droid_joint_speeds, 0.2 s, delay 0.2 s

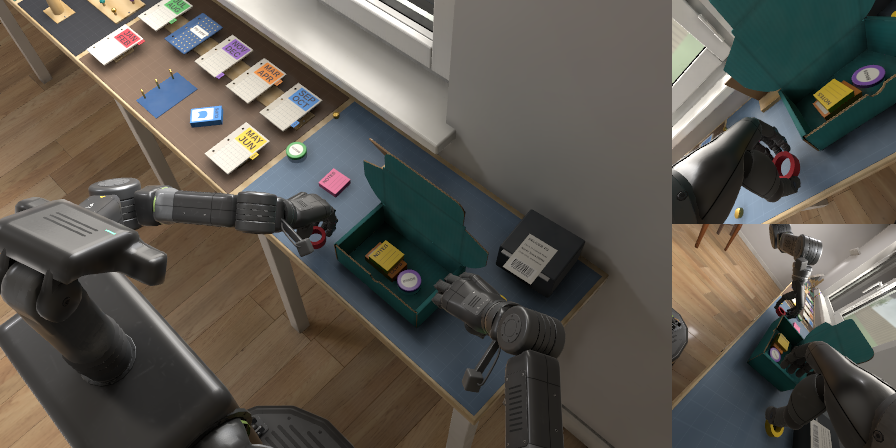R joints 60 57 -65 100 107 -57 -66, 459 -179 939, 21 14 -97, -3 99 14, 61, tips 15 8 124, 21 85 125, 4 85 126, -12 85 122, -28 87 109. L joints 33 41 -52 123 19 -86 59, 422 157 866, 0 0 -100, -100 0 0, 38, tips 16 -17 125, 21 -69 126, 4 -71 126, -13 -64 122, -28 -65 110. Torso joints 328. Base. Camera 46 -438 2007, 31 44 -84, 72 -69 -9

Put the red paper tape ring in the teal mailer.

[0.00, 0.00, 0.00, 0.00, 0.00, 0.00, 0.00, 0.36, 0.000, 0.000, 0.000, 0.000, 0.000, 0.000, 0.000, 0.000, 0.000, 0.000, 0.000, 0.000, 0.000, 0.000, 0.000, 0.47, -0.20, 0.12, -0.04, 0.48, -0.26, -0.39, 0.78, 0.000, -0.041, -0.007, 0.000, 0.019, -0.003, -0.001, 0.006, -0.001, 0.000, 0.000, 0.000, 0.000, 0.000, 0.000, 0.000, 0.000, 0.000, 0.00]
